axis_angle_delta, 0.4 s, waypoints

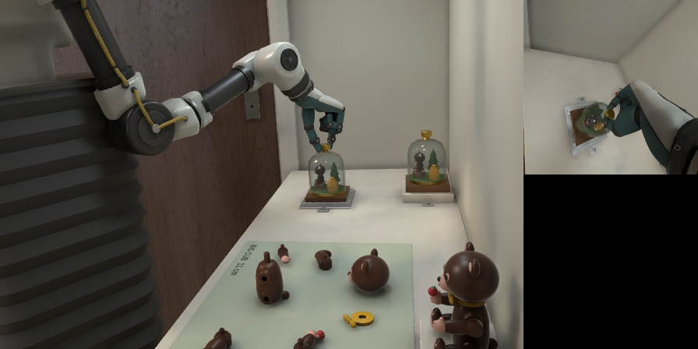R 511 -268 128, 3 -3 -100, 98 -18 4, 6, tips 14 32 124, 16 61 125, 6 45 63, -10 43 57, -22 41 51. Base. Camera -344 -1028 371, 64 73 -25, 73 -67 -9

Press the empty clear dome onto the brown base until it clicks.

position: -0.3 0.0 -1.3; rotation: 0.23 0.97 0.03 0.3; gripper: 0.0; thumb: 0.5 3.3 -1.5; index: 0.7 -3.3 -1.7; middle: 0.0 0.0 0.0; ring: 0.0 0.0 0.0; little: 0.0 0.0 -0.1
